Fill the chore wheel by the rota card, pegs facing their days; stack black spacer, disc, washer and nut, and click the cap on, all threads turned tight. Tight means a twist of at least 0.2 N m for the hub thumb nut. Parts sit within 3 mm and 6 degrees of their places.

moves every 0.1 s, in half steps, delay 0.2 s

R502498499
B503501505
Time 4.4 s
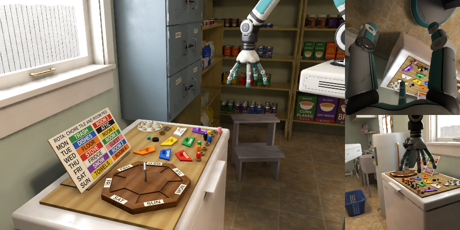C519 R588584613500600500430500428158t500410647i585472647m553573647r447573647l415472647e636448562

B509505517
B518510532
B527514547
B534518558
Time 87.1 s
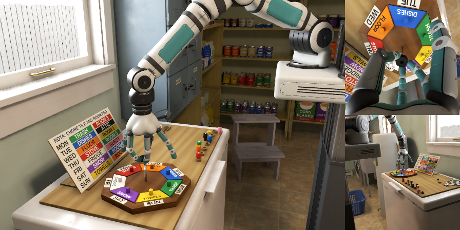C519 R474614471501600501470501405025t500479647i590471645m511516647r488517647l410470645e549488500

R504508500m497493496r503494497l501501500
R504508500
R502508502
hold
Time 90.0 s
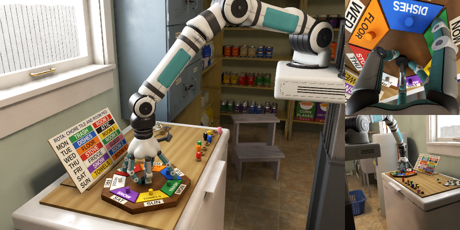C519 R474634471501600500470501405035t500473647i594470643m514520647r485521647l407470643e544501498

Ri509497493m500499500l495498496
R502486500
R502462500t500500499
R502440500l496499496
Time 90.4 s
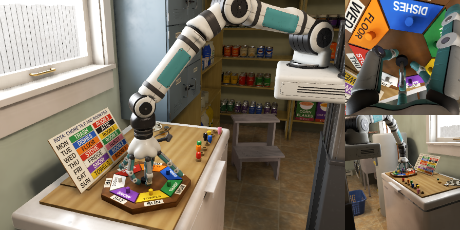C519 R474634471501600501469501405041t500471647i610464632m517523646r483523647l394466635e544501498

R502426502i501499499
R504418504l497499497
R503412510
R500420532i501500499
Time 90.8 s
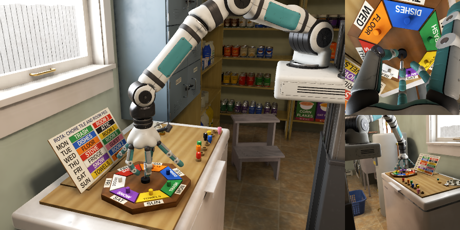C519 R474623471500600500470501405041t500472646i611464631m517523646r483523647l389464631e546493499

R498438566
R500462593
R498482604
R498496606
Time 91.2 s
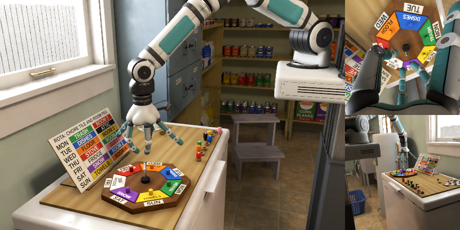C519 R474607478500600500470500405041t500471646i612463630m517523646r483523647l387464629e551481505

R498504606i502499498
R498508606
R498508606
R498508606i501500499
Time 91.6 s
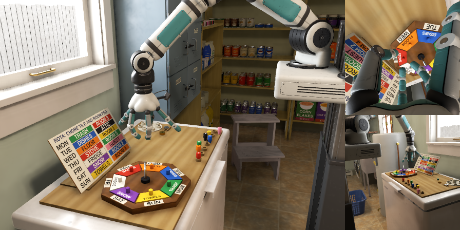C519 R473605501501600500470500405041t500471646i611464631m517523646r483523647l387464629e550477516

R498508606
R498508606
R498508606
R498508606
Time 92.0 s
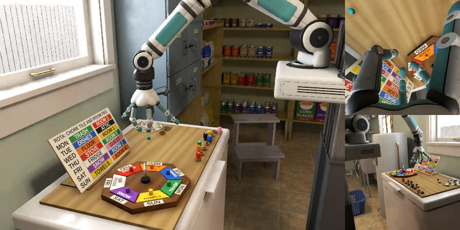C519 R472608524501600500470500405041t500471646i612463630m517523646r483523647l387464629e549477527

R500508607i502499498
R500508607
R498508606
R498510606i501500499
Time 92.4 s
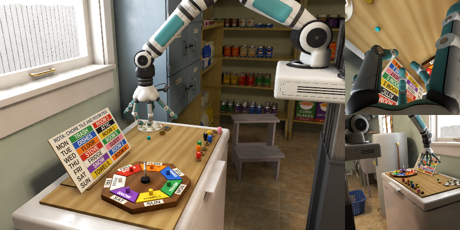C519 R471610547501600500470500405041t500471646i611464631m517523646r483523647l387464629e548480538

R498508606
R498508606
R498508606
R500512605
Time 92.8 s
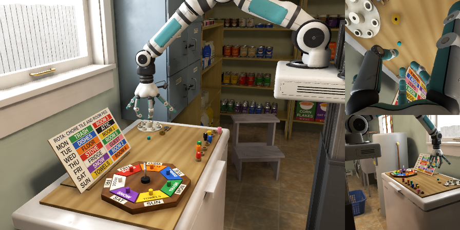C519 R470612570501600500470500405041t500471646i612464630m517523646r483523647l387464629e547485550

R498516604i502499498
R499528599
R500546591
R500556566i501500499
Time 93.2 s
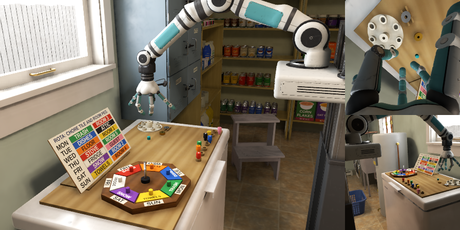C519 R469615593501600500470500405041t500471646i611464631m517523646r483523647l387464629e547494561

R500554534
R501536510
R502514500
hold
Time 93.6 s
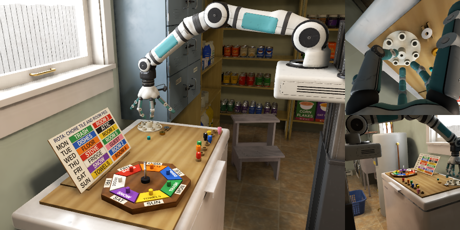C519 R469626608501600500470500405041t500471646i612464630m517523646r483523647l387464629e545508569

Ri502499498
R502498500
R502504500t500503500m498498500r503496499
R500514498t500504500i501500499m497496500r504495499
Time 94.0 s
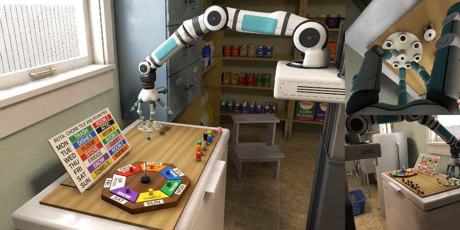C519 R469628608501600500469501405041t500471646i611464631m517523646r483523647l387464629e545510569

R500522498t500504500
R502526500t500504500m497496500r503496500
R504520500t500504500m497496500r502496500
Rt500504500m497496500r502496500
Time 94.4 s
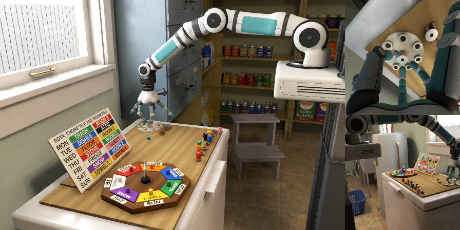C519 R468631608501600500469501405033t500475646i612464630m515520647r486519646l387464629e545513569

Rt500504500m497496500r503496500
Rt500504500m497496500r503496500
Rt500499500m497496500r500501500
Rt500504498i501500499m497496498r502497498l501500501
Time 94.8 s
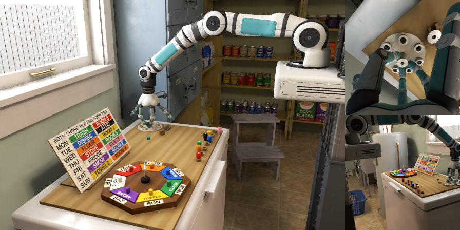C519 R469634608501600500469501405023t500479647i611464631m512516647r489515647l387464629e544515569

Rt500509495i498500502m495493495r505493495l506502505
Rt500512494i495502504m495493494r506492495
R502486500t500510495i493502506m496495496r504494497l506502505
R502464498t500509496i494502505l506502505
R502442482i494502505m497494497l506502505
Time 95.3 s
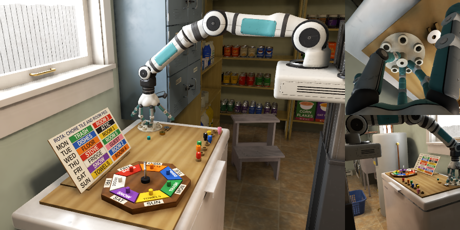C519 R469634608501600500469501405021t500480646i609465633m510514646r490514646l391465633e544515569

R503428456m497493496r504493496l506502504
R504432428t500509495l506502504
R506448410500502500500i498501501m496493496l506502504
R507466400t500510495l507502504
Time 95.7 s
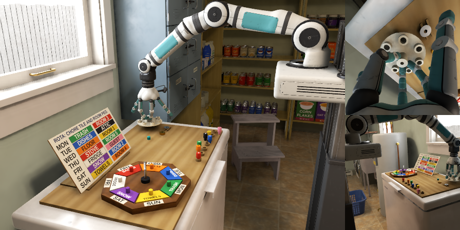C519 R469624603500600500470501405021t500480646i602467639m510515646r490515646l398467638e545504567

R508476396498502500500r504493496l507502504
R506482396498502500500i496501502m496493496r504492496
R506484396498504500500i495501503l505502502
R508484394t500511495i494502503m496492496
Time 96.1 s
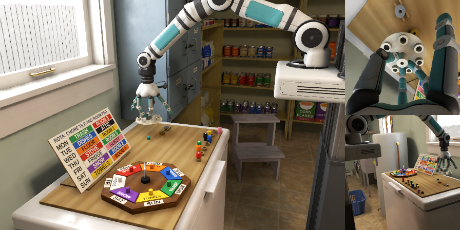C519 R470615582500600501468501405021t500480646i599468640m510514646r490515646l406469643e546490556

R508484394t500511494i495501503l503501501
R508484396500502500500i496501502
R508484396t500512494i496501502m495492495r504491495
R506482396498502500500i498501501m495491495
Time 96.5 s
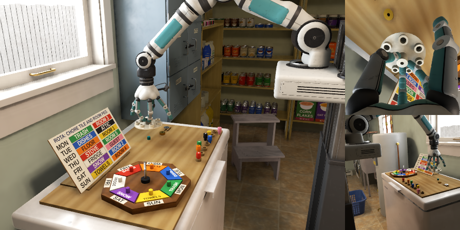C519 R471612559500600500467500406021t500480646i594470643m511514646r490515646l411471645e547483544

R506484396498502500500i498501501
R508484396
R508484396500502500500
R508484396
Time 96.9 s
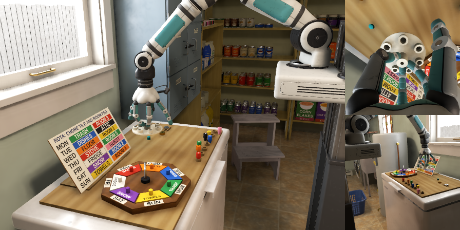C519 R471609536500600500465500406021t500480646i591471645m510514646r490514646l411471645e548479533

R508484396498502500500
R508484396498502500500
R506484396498502500500
R506484396498502500500
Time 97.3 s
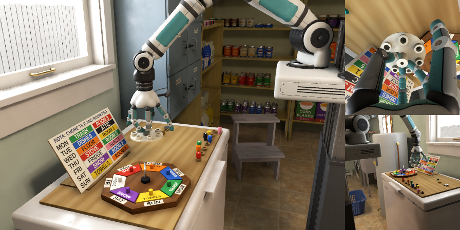C519 R473607513500600501464501407020t500480646i590471645m510514646r490514646l411471645e550477521

R508486396500502500500
R508492396500502500500
R508502396
R506516416
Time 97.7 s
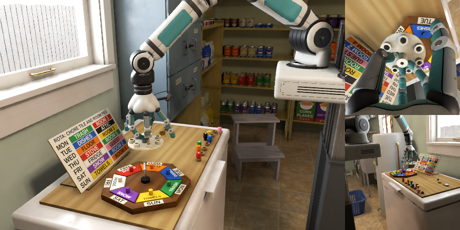C519 R473604490500600501462501407020t500480646i590471645m510514646r490514646l411471645e551478510

R504530450
R504528480
R504512496
hold
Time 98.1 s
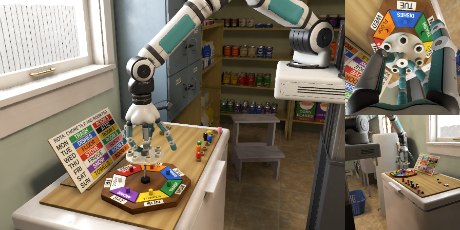C519 R474607472501600501462501408020t500480646i590471645m510514646r490514646l411471645e550483501

hold
R502498502t500513493i499500500m496491495r503490495
hold
hold
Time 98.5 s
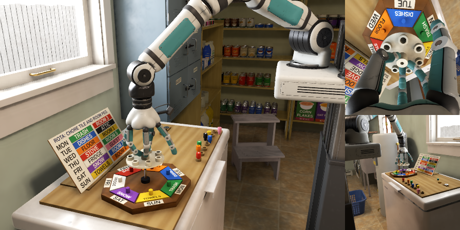C519 R475609471501600500462501408020t500480646i590471645m510514646r490514646l411471645e550484501

hold
R502500502
R500504502500498500500
R500506502500496500500
R502508500
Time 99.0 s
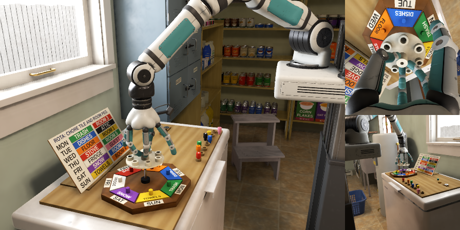C519 R474610471501600500462500408020t500480646i589471645m510514646r489514646l411471645e550485501

R504508500
R504508500
R502504502
hold
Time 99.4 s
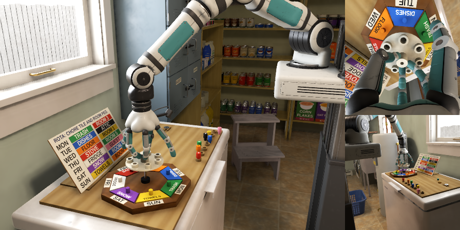C519 R474612471501600500463501407020t500480646i589471645m510514646r489514646l411471645e549486501

hold
R504498500
hold
Rm497491496
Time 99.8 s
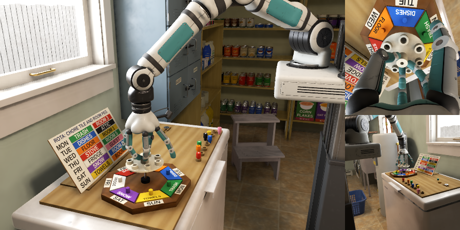C519 R474613471501600500463501407020t500480646i589471645m510514646r489514646l411471645e549487501

hold
R504496500
hold
hold
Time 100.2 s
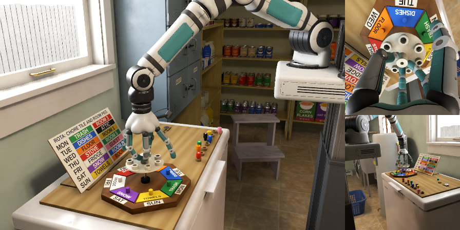C519 R474613471501600500463501407020t500480646i589471645m510514646r489514646l411471645e549487501

hold
R504518502
R504540502
R502552502
R502550502
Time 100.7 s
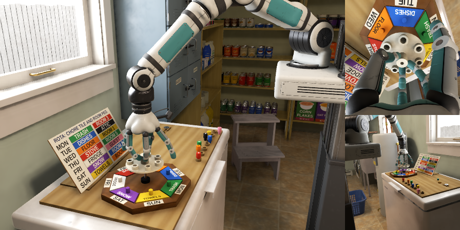C519 R474614471501600500463501407020t500480646i589471645m510514646r489514646l411471645e548488500

R504538502
R504522500
hold
R502500502
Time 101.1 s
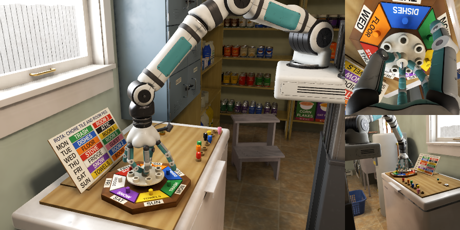C519 R474625471501600500463501407021t500481646i589471645m511514646r489514646l411471645e546495499

hold
hold
Rt500510495m498492496r502493497
Rt500503498m499497499r501498499
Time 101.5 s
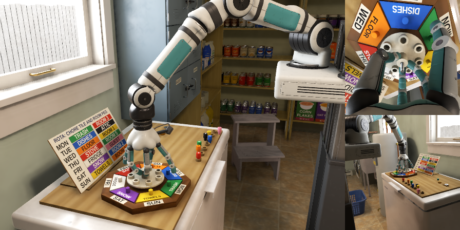C519 R474626471501600500463501407021t500481646i589471645m511514646r489514646l411471645e545496499

Rt500499500m500501500r500501500
Rm500501500
Rt500499500m501501500r499500500
Rr499500500
Rt500497500i502500499m502502500r497502500l498499499
Rt500497500m503503500r497503500
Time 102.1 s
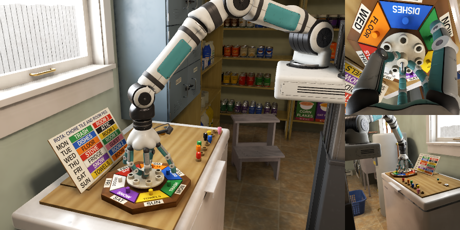C519 R474626471501600500463501407024t500479646i589471645m511516647r489516646l411471645e545496499

Rm502502500
Ri510496494m502503500l490497494
R504494500i513495492r499502500l484495490
R504474500i513495492
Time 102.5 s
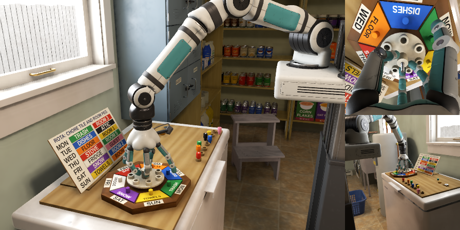C519 R474626471501600500463501407030t500476646i590471644m514518647r486518646l409470644e545496499

R502450500i511497492l490497493
R504430502i509497493l493498495
R511422509i508498494l494498495
R531430530500502500500l495498496
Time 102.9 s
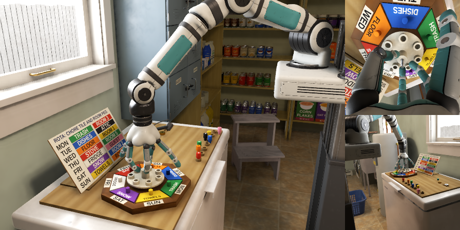C519 R474621471500600500463500407033t500475646i604466636m515520647r485520646l394466635e547492500

R554450553500506500500i503499497l497499497
R571478566500508500500
R576502571500510500500
R578518571500510500500i504499497
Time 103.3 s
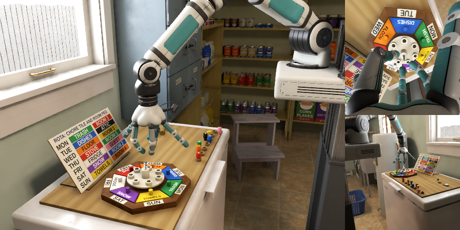C519 R480608477500600500461500408033t500475646i612464630m515520647r485520646l388464630e553478504

R576524571500510500500i504499496
R576524571500510498500
R576526571500508498500i501499499
R576528571500508500500
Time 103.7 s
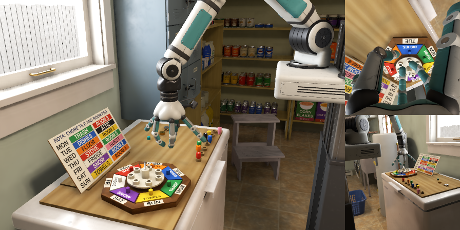C519 R497610492500600500455500411033t500475646i612464630m515520647r485520646l388463629e558468511

R575530569502510500500
R573538567502510500500
R566546560500506500500
R544548541500504500500
